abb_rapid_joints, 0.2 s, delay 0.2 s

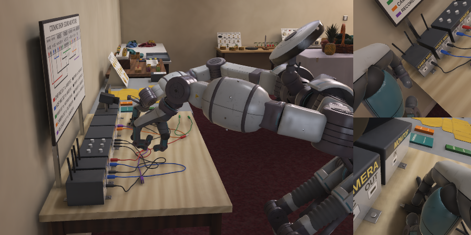R joints 133 59 -114 84 -127 77 -48, 873 -588 -1, 35 -1 -94, 0 -100 1, 8, tips 25 38 133, 26 78 135, 9 55 93. L joints 150 68 -101 100 94 -63 11, 780 379 231, 0 0 -100, -93 37 0, 8, tips 24 -38 133, 26 -79 136, 9 -54 93. Torso joints 291. Base. Camera 791 1507 702, -8 -95 -30, -100 9 0
T_ROB_R: MoveAbsJ [133.3,58.9,-113.7,83.6,-127.2,76.8,-48.5], vmax, fine, tool0;
T_ROB_R: g_MoveTo 7.5;
T_ROB_R: Set_thumb [24.6,38.3,132.7];
T_ROB_R: Set_index [26.3,78.0,135.4];
T_ROB_R: Set_middle [8.8,54.5,93.0];
T_ROB_L: MoveAbsJ [149.5,68.1,-101.5,100.0,94.0,-62.5,11.0], vmax, fine, tool0;
T_ROB_L: g_MoveTo 7.9;
T_ROB_L: Set_thumb [24.2,-38.1,133.2];
T_ROB_L: Set_index [26.0,-78.6,135.6];
T_ROB_L: Set_middle [8.8,-54.1,92.8];
Set_torso [290.7];
Set_base [0.0,0.0,0.0];

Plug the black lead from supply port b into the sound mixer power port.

T_ROB_R: MoveAbsJ [133.2,58.8,-113.7,83.5,-127.3,76.7,-48.5], vmax, fine, tool0;
T_ROB_R: g_MoveTo 1.8;
T_ROB_R: Set_thumb [24.3,40.2,132.9];
T_ROB_R: Set_index [26.8,70.2,135.4];
T_ROB_R: Set_middle [8.5,53.8,92.3];
T_ROB_L: MoveAbsJ [149.5,68.0,-101.5,100.0,94.0,-62.5,11.1], vmax, fine, tool0;
T_ROB_L: g_MoveTo 8.0;
T_ROB_L: Set_thumb [24.3,-37.7,133.2];
T_ROB_L: Set_index [25.5,-78.6,135.5];
T_ROB_L: Set_middle [8.8,-54.1,92.9];
